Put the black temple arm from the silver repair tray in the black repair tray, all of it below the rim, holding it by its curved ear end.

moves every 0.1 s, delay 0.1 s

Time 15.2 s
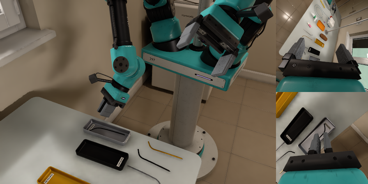C538 R460642406447577464448504585013 L528560361449549429422439514094

R478512490
R480515491
R483517492500501500500
R489517495
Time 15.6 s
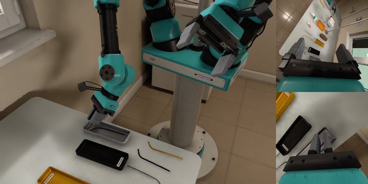C538 R451648402447577464449504586013 L528560361449549429422439514094

R494516498
R497514499
R499510500
R501506500
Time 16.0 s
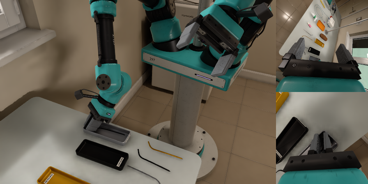C538 R448654401446576465450504586013 L528560361449549429422439514094

R501507500500500500487
hold
R500507501
hold
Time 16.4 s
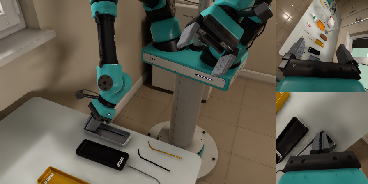C538 R448654401446576464450505586004 L528560361449549429422439514094

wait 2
R500502500
R500496500
R500488500
R501480498
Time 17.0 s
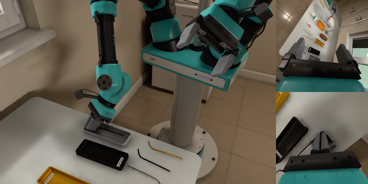C538 R448653401446576465450505586003 L528560361449549429422439514094

R502475493
R502471486
R504475474
R506483464
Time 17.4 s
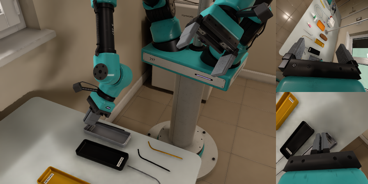C538 R449643398446576465450504586003 L528560361449549429422439514094

R506495462
R505504465
R504510475
R503512483
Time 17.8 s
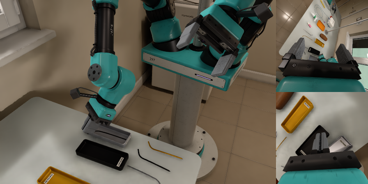C538 R451640382446576465450504587003 L528560361449549429422439514094

R501508492
R500503497
hold
hold
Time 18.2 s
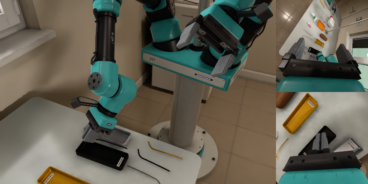C538 R452643378446576465450504586003 L528560361449549429422439514094

hold
R495506499500500499500
R491513498
R491518498
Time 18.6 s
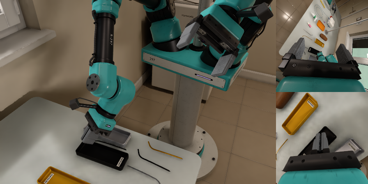C538 R450645377446577465450505586003 L528560361449549429422439514094

R494518498
R496517499
R498513499
R500508500
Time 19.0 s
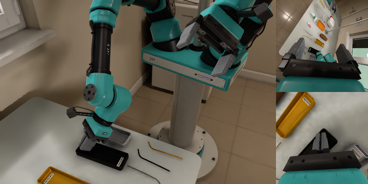C538 R448652377446577465450505586003 L528560361449549429422439514094

hold
hold
R500500500
R500500500500500500510
hold
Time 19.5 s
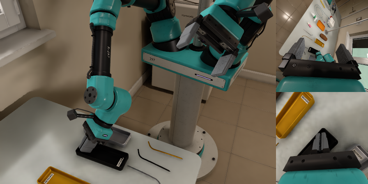C538 R448654377446577465450505586003 L528560361449549429422439514094

hold
hold
R500499500
R500495500
R500490500
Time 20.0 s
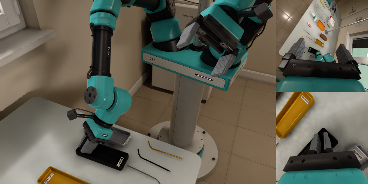C538 R448654377446577465450505586013 L528560361449549429422439514094

R501482501
R504476502500500500540
R508467504500500500540
R512461507500500500540
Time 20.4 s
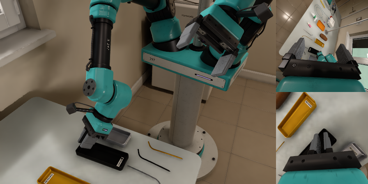C538 R449646377446577464450505586017 L528560361449549429422439514094

R517461510500500500540
R520464511500500500540
R518471511500500500540
R515479509501500500540
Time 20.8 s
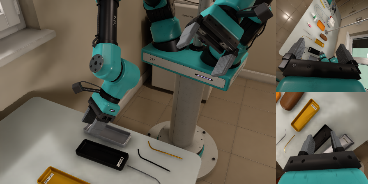C538 R456630381446576464450505586053 L528560361449549429422439514094

R509488506501500500532
R503496502
hold
hold
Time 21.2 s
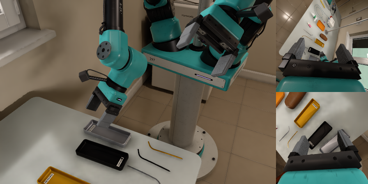C538 R460624384446577465450504586089 L528560361449549429422439514094

hold
hold
hold
hold
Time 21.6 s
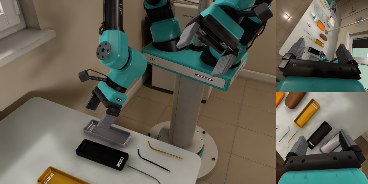C538 R460624384446577465450504586094 L528560361449549429422439514094

hold
hold
hold
hold
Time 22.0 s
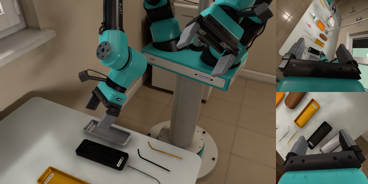C538 R460624384446577465450504586094 L528560361449549429422439514094

done
